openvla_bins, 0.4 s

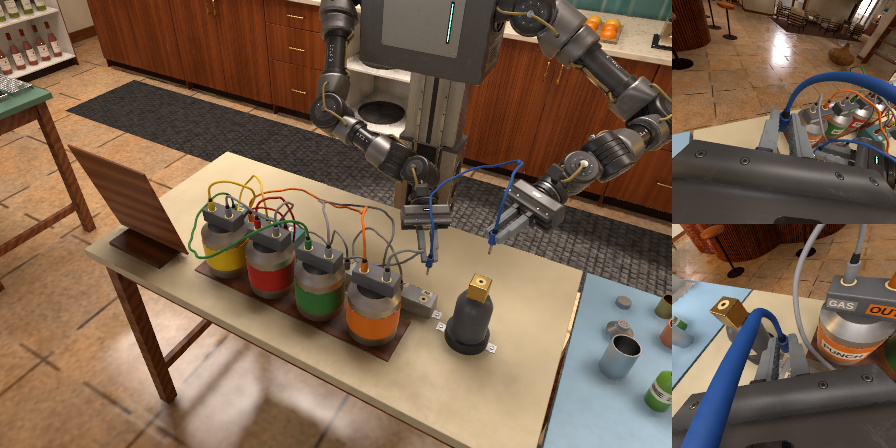R 213 75 1108, 3 95 -32, -100 3 -3, 14. L 314 19 950, -80 58 -14, -51 -54 67, 14. Base. Camera 935, 0 -77 -63

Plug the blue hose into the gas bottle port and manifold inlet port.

128 154 149 128 128 128 1 128 154 149 128 128 128 0 128 128 128
